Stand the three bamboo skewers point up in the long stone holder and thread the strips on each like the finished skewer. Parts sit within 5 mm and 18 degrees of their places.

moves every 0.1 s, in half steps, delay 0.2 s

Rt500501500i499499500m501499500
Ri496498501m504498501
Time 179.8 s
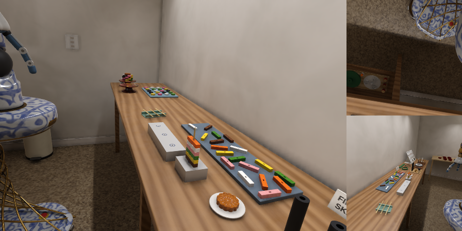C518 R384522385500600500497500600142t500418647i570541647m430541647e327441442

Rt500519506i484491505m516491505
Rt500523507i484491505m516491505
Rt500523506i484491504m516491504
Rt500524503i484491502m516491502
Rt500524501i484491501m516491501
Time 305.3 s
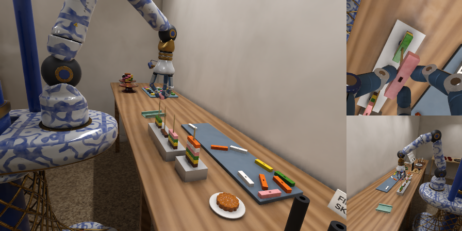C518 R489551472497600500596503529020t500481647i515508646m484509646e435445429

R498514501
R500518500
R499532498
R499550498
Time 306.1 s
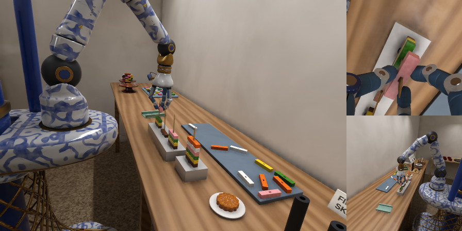C518 R488569471496600500596504529020t500481647i515508646m484509646e443449435

R499520498
R500506500
hold
hold
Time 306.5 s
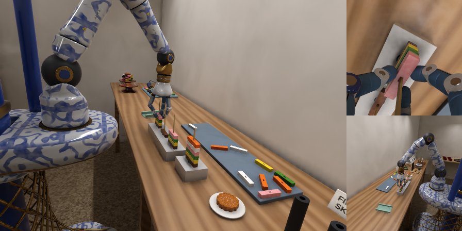C518 R488573471497600500596503529020t500481647i515508646m484509646e446451436

R500500500t500502499i499499499m500499499
Rt500499500i499500500m501500500
R500502500i501500500m499501500
Rt500499500i502501500m498501500
R500498500t500498500i503501500m497501500
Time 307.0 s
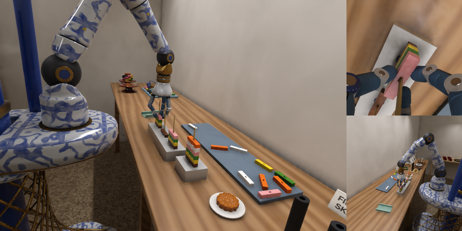C518 R488573471497600500596503529021t500480647i515509646m484509646e446451437

R500490500t500497500i503501500m497501500
R500474500t500496499i506503500m495502500
R500456500m497502500
R500426500500496500500t500498500
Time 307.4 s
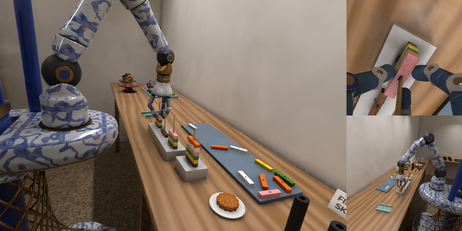C518 R488572471497600500596503529027t500478647i517510647m481511646e445450436

R502402499500494500500
R512392504500494500500
R532402513499492498500
R565454525499492498500
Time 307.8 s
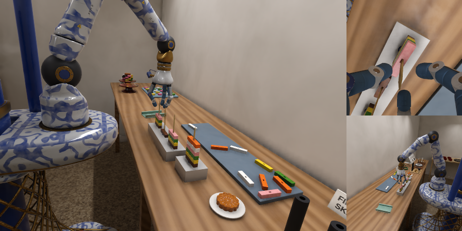C518 R489552472497600500595502532034t500475647i522512646m478512646e436445429

R592516537498492501500
R597562540500492500500
R590584536501492497500
R582590532501492496500
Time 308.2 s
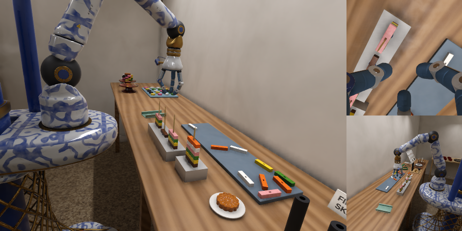C518 R503549478497600500593502537034t500475647i522512646m478512646e448452436

R580594532501492496500
R576590532501494497500
R568578526501494497500
R551560519
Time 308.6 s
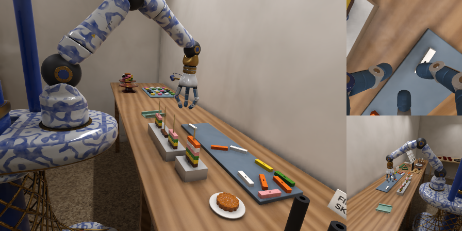C518 R521568485499600500591502542034t500475647i522512646m478512646e465467445

R534542514501496497500
R517520507
hold
hold
